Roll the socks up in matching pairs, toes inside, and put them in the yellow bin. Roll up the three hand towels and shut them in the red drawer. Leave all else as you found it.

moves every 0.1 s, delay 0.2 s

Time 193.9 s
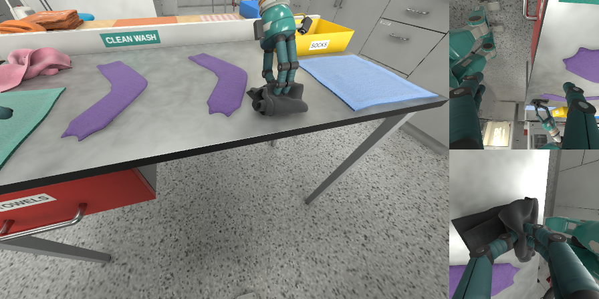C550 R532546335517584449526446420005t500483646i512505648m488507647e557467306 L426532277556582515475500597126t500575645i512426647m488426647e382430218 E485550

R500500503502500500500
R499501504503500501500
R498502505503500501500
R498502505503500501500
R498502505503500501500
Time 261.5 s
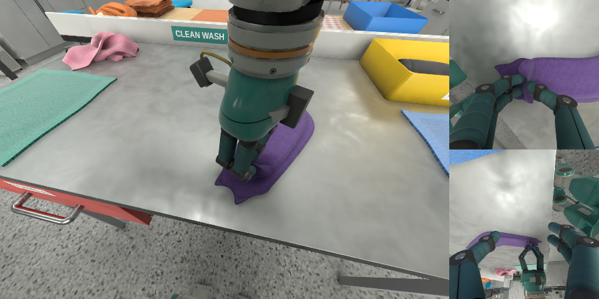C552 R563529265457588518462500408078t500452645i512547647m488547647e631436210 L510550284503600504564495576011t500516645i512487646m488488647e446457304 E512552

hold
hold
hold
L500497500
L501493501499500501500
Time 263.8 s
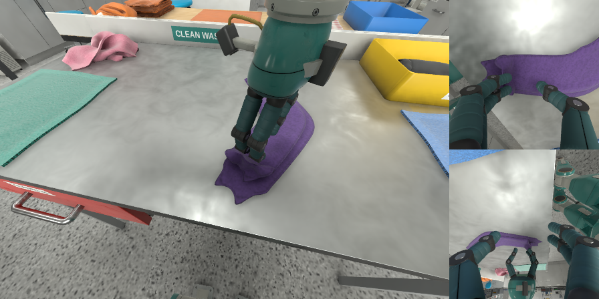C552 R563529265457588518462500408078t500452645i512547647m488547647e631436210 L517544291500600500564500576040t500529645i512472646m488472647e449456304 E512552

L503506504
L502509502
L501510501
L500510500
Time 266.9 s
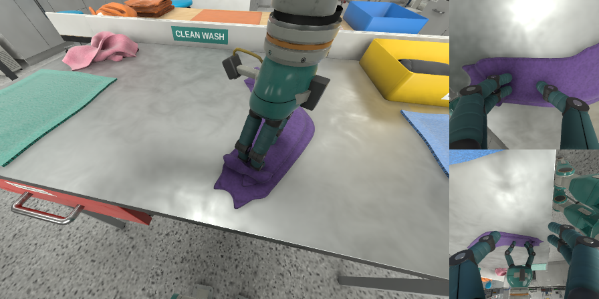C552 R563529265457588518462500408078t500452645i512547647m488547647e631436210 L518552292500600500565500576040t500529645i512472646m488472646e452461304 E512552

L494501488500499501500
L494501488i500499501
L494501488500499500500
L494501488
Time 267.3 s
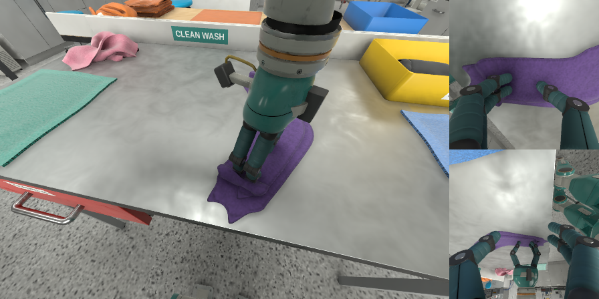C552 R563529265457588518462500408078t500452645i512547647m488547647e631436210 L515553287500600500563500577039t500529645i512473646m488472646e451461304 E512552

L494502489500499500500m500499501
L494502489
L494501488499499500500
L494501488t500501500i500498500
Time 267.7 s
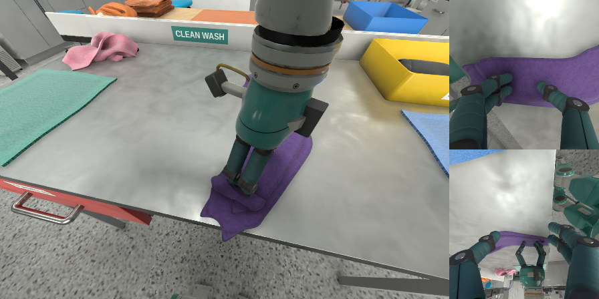C552 R563529265457588518462500408078t500452645i512547647m488547647e631436210 L513553282500600500562500578039t500529645i512473647m488472646e450460304 E512552

L494502488500499500500
L494502488i500498500
L495501490500499500500
L496501493
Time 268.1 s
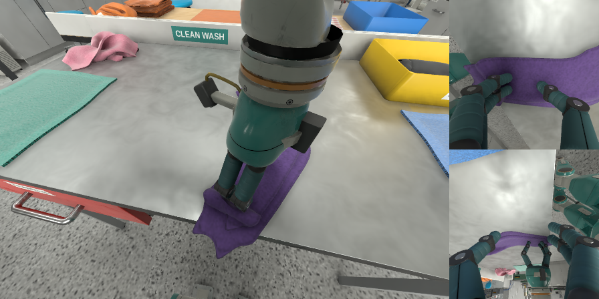C552 R563529265457588518462500408078t500452645i512547647m488547647e631436210 L511553277500600500561500579040t500530645i512473647m488472647e449461304 E512552

L498502496t500499501i500498501
Lm500498500
L499501499
hold
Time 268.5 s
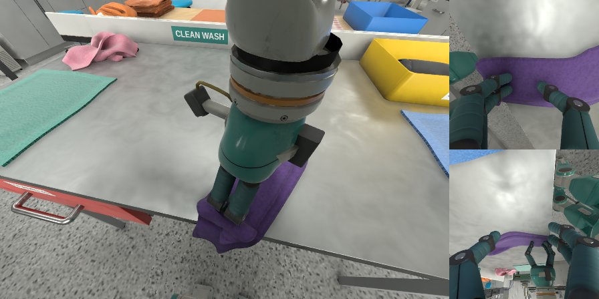C552 R563529265457588518462500408078t500452645i512547647m488547647e631436210 L509553274500600500561500579040t500530645i512472646m488473647e449461304 E512552

hold
Lt500500499
hold
Li500499500
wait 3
Li500499500
L500502499m500499500
L499502496m500500499
L498501494m500500499
L497501493m500499500
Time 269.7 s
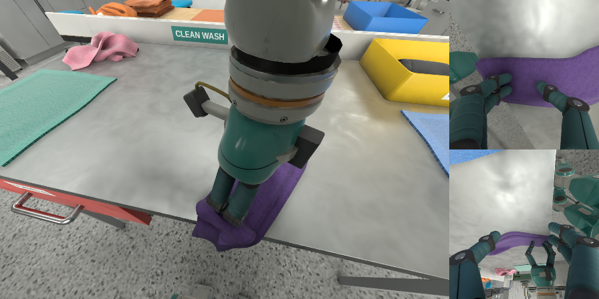C552 R563529265457588518462500408078t500452645i512547647m488547647e631436210 L509552273500600500561500579040t500529645i512472647m488472647e449461304 E512552

L498502495m500499501
L499501497
Lt500500501m500500501
L500501500500499500500
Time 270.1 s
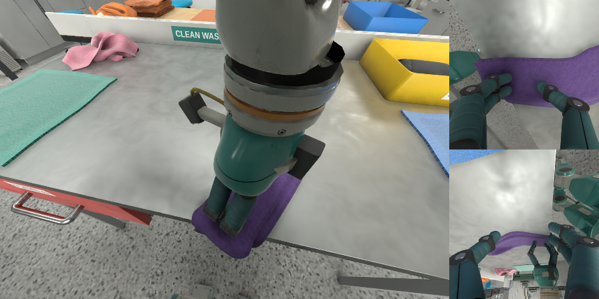C552 R563529265457588518462500408078t500452645i512547647m488547647e631436210 L508553271500600500561500579040t500529645i512472646m488472646e449461304 E512552

L500502500
hold
Lt500501500
hold
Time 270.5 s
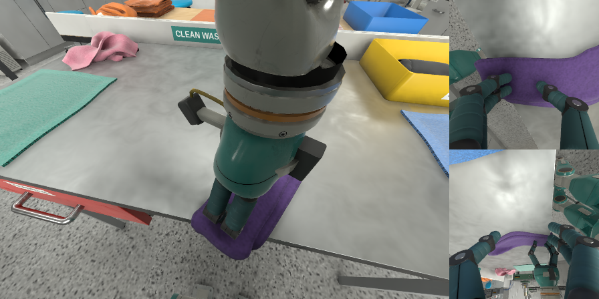C552 R563529265457588518462500408078t500452645i512547647m488547647e631436210 L508553271500600500560500580040t500529646i512472646m488472647e449461304 E512552

hold
hold
hold
hold
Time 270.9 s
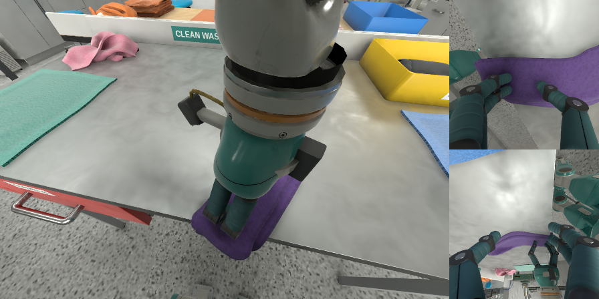C552 R563529265457588518462500408078t500452645i512547647m488547647e631436210 L508553271500600500560500580040t500529646i512472646m488472647e449462304 E512552

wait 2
L499493501
L499483502
L500476505499500498500i500500501
L499474508498499496500i500501500
L494476516496497494500
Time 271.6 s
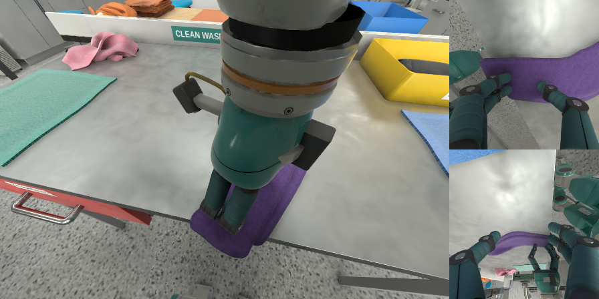C552 R563529265457588518462500408078t500452645i512547647m488547647e631436210 L508548271500600500560500580041t500529646i512471647m488472647e449459304 E512552

L489480524495496493500
L484483531494496492500
L480486535494495491500
L479489537494495491500
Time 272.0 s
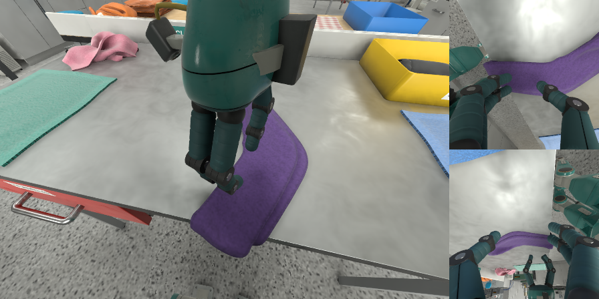C552 R563529265457588518462500408078t500452645i512547647m488547647e631436210 L505538279510599494557500582041t500529646i512472647m488472647e435453304 E512552

L479493537494496491500
L481496536495496491500e463502488
L482498534496496491500
L483498533496497491500
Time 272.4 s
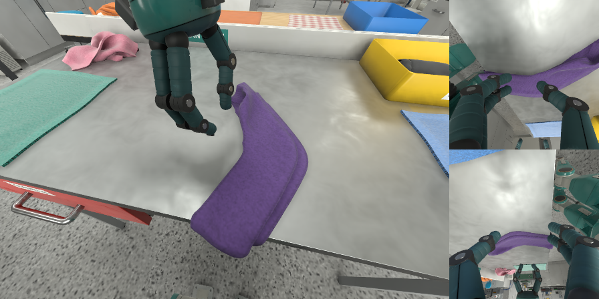C552 R563529265457588518462500408078t500452645i512547647m488547647e631436210 L496533295524596486551500586041t500529646i512472647m488472647e414452300 E512552

L483498533495497491500
L483499533496497491500
L483500533496497492500
L483500534496497492500
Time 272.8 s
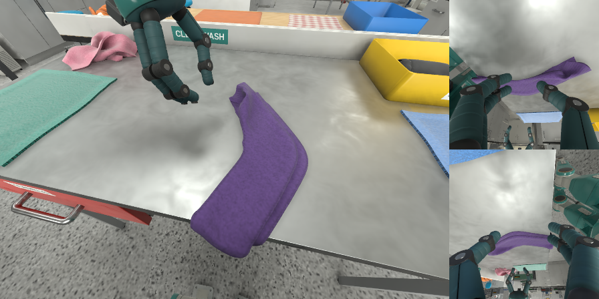C552 R563529265457588518462500408078t500452645i512547647m488547647e631436210 L490532308536591481547500588041t500529646i512472647m488472647e402455296 E512552

L484500533496497491500e494511496
L486501527497498493500
L490500519498498495500
L495501510
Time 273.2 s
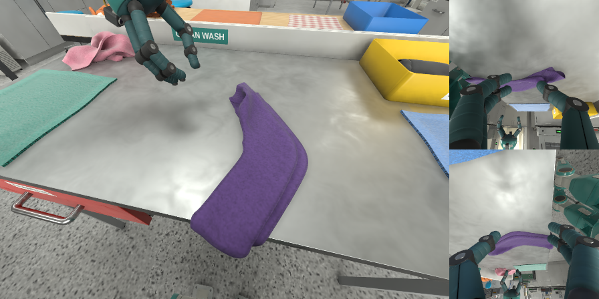C552 R563529265457588518462500408078t500452645i512547647m488547647e631436210 L482532324549584477542500591041t500529646i512472647m488472647e397461293 E512552

hold
L500500500500500500500
hold
hold
B496504503
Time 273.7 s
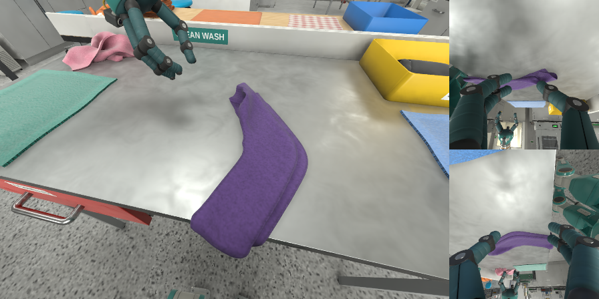C552 R563529265457588518462500408078t500452645i512547647m488547647e631436210 L480532328552582477541500591041t500529646i512472647m488472647e396463293 E512552

B489510509
B480517516
B473523521
B468527525
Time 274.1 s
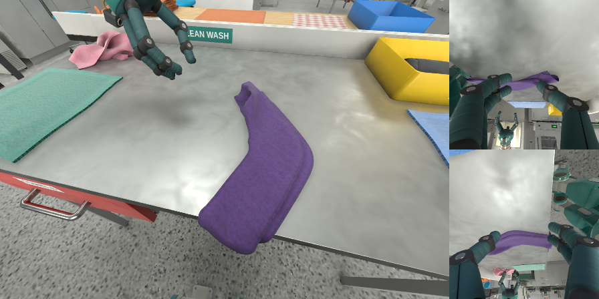C552 R563529265457588518462500407078t500452645i512547647m488547647e632436210 L480532328552582476541500591041t500530646i512472647m488472647e397463294 E512552

B464530528
B462532530
B462532530
B463531529
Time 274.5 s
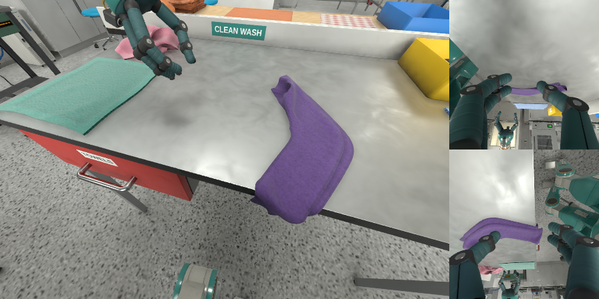C552 R563529265457588518462500407078t500452645i512547647m488547647e633436210 L480532328552582476541500591041t500529646i512472647m488472647e400463295 E512552

B467527526
B472523522
B479518517
B487512511
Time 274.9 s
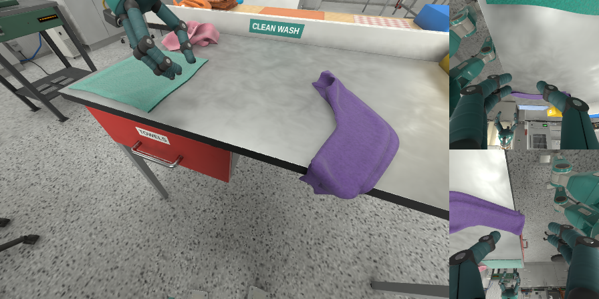C552 R563529265457589518462500408078t500452645i512547647m488547647e633436210 L480532328553582477541500591041t500529646i512472647m488472647e399463295 E512552

hold
hold
hold
hold
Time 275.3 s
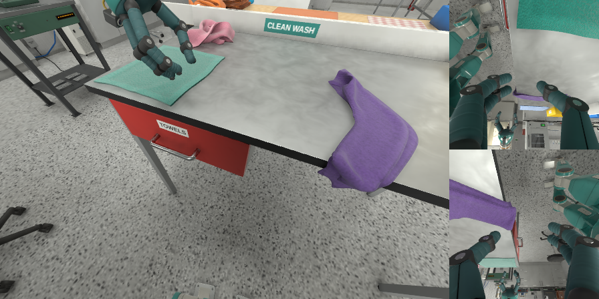C552 R563529265457589518462501408078t500452645i512547647m488547647e632436210 L480532328553582477541500591041t500529646i512472647m488472647e397463293 E512552

hold
hold
hold
hold
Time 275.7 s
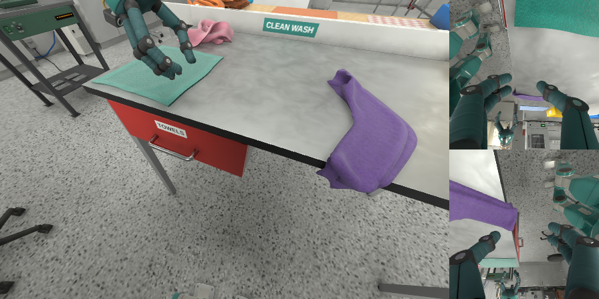C552 R563529265457588518462500408078t500452645i512547647m488547647e631436210 L480532328552582477541500591041t500529646i512472647m488472647e397463293 E512552

E494499
E472495
E444490
E423486
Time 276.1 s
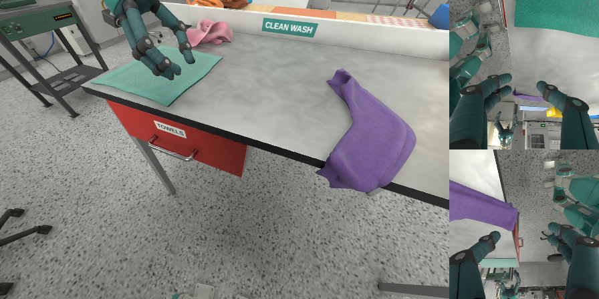C552 R563529266457588518462500407078t500452645i512547647m488547647e631436211 L479532328552582477541500591041t500529646i512472647m488472647e396463292 E512552

E423486
E444490
hold
hold
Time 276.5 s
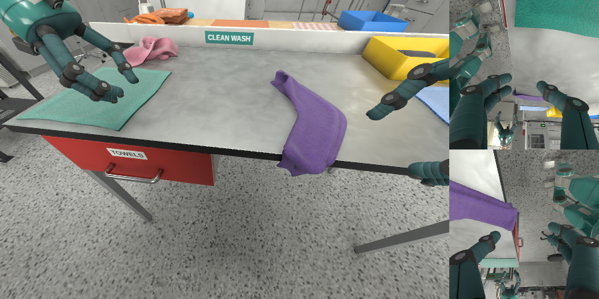C548 R549530282453588504492500400078t500452645i512547647m488547647e631437250 L451533316557582494511500599041t500529646i512472647m488472647e382464257 E494549

hold
hold
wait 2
R497501502501502498500t500497500i500503500m500503500
R494501505503505495500t500489500i500511500m500511500
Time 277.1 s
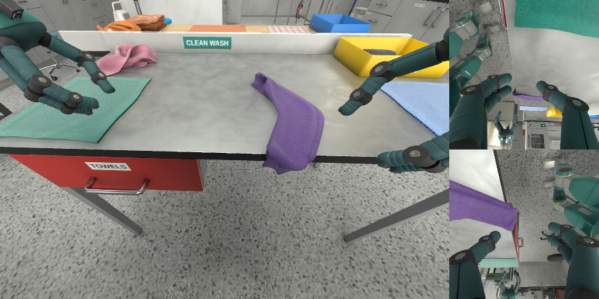C548 R546531285453588501499500400078t500452645i512547647m488547647e629437259 L445534312557582498504500600041t500529646i512472647m488472647e381465248 E490548

R491502508505508492500t500487500i500513500m500513500
R488504509507510490500
R487505509508511490500
R486506509507512490500t500498500e469498534
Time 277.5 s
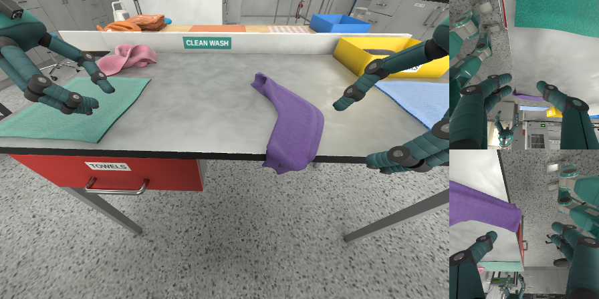C548 R544531287460591507493504400095t500443646i512556647m488556647e626437264 L445534312557582498504500600041t500529646i512472647m488472647e381465248 E490548

R486506508507512490500e453485538
R487507507508511490500i500501500e443480538
R489508506508511490500e447491533
R490510504507512490500e452506529
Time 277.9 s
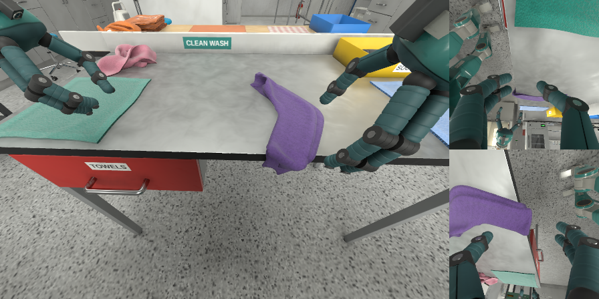C548 R539535291477595521478516404105t500438645i512560647m488560647e612434279 L445534312557582498504500600041t500529646i512472647m488472647e381465248 E490548

R490510503507512490500e454512526
R491511502507511490500e453514522
R491512501506511490500e452516519
R491511501507511490500
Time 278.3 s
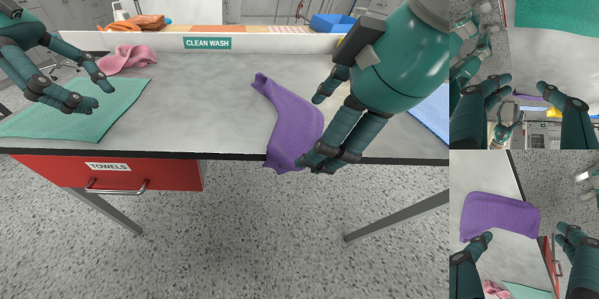C548 R535538294497594534467531411105t500438645i512561647m488560647e590434292 L445533312557582498504500600041t500529646i512472647m488472647e381464248 E490548

R493513500507511490500
R494513499507510490500
R495515497509507491500
R495516496512503491500
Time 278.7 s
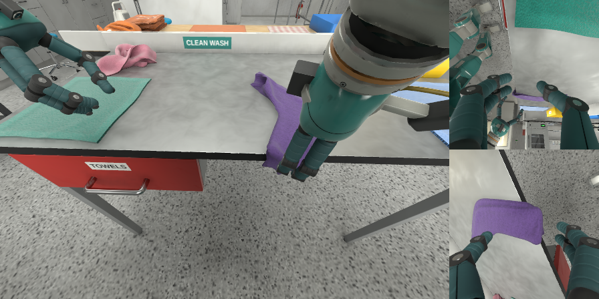C548 R532544295518589542459546421105t500438645i512561647m488560647e569442299 L445534312557582498504500600041t500529646i512472647m488472647e381465248 E490548

R496518495514501492500
R496519494514500492500
R498520495513500493500
R499521499511500494500
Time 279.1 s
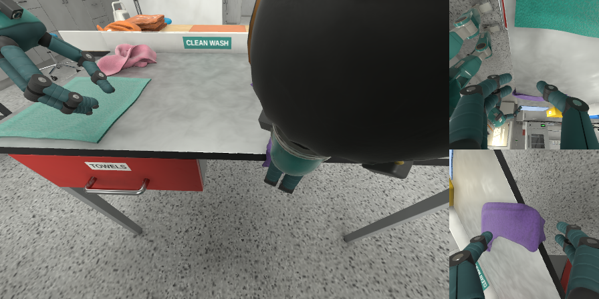C548 R531550294532577555461564434105t500438645i512561647m488560647e550455300 L445534312557582498504500600041t500529646i512472647m488472647e381465248 E490548

R500521504509500495500
R502520509508500495500
R504514514506500496500
R504507518504499498500
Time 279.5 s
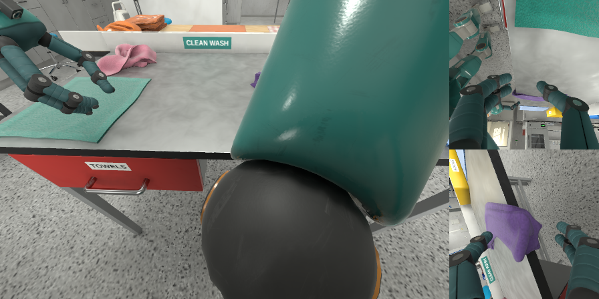C548 R530559294539563567468578446105t500438645i512561647m488560647e538469297 L445534312557582498504500600041t500529646i512472647m488472647e381464248 E490548

R504502520502499499500
R504499520501500499500
R503497517
R502497512
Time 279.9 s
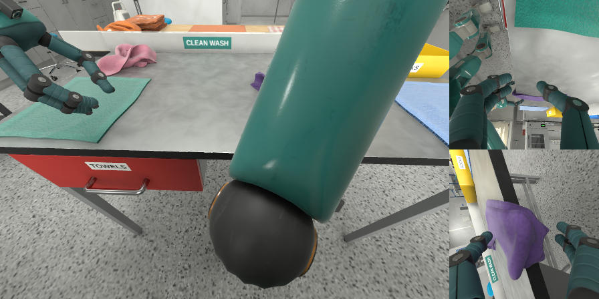C548 R532563301541556571472583451105t500438645i512561647m488560647e537472296 L445534312557582498504500600041t500529646i512472647m488472647e381464248 E490548

R501498506
R500499502
hold
hold
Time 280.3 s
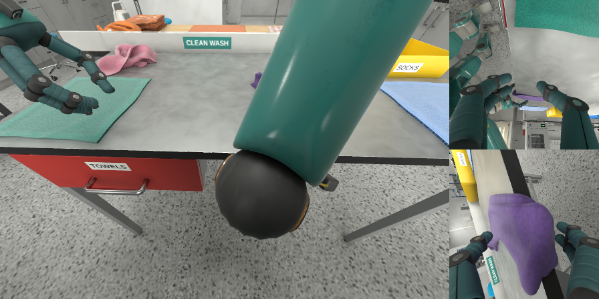C548 R533562307542556572472583452105t500438645i512561647m488560647e539470297 L445534312557582498504500600041t500529646i512472647m488472647e381465248 E490548

R500502500t500492500i500508500m500509500
R500504500t500490500i500511500m500511500
R501505500t500491500
R501504500
R501503500
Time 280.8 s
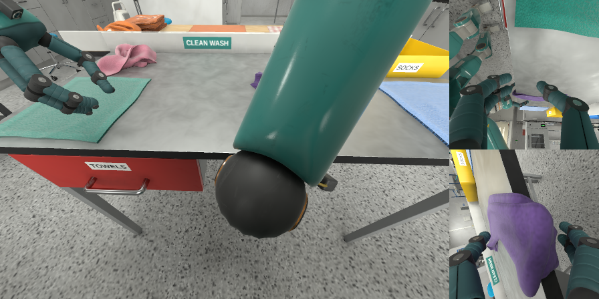C548 R533563307542556572472583452119t500432646i512568647m488568647e539470297 L445534312557582498504500600041t500529646i512472647m488472647e381465248 E490548

R501502501
R500502501
R501502502
R501502503
